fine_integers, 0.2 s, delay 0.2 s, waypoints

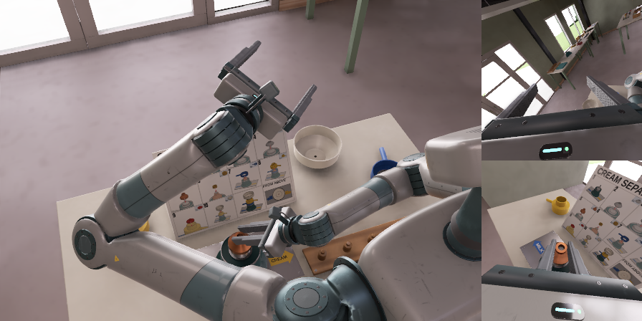R 498 159 983, 59 50 -63, 64 -77 -1, 29. L 506 54 1521, 61 -77 -21, -76 -49 -41, 128. Camera -117 435 2130, 58 -26 -77, -43 -90 -2
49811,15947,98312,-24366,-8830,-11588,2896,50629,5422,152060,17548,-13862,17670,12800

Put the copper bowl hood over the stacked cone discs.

49811,15947,97712,-24360,-8828,-11594,1893,50670,5376,152052,17550,-13875,17681,12800
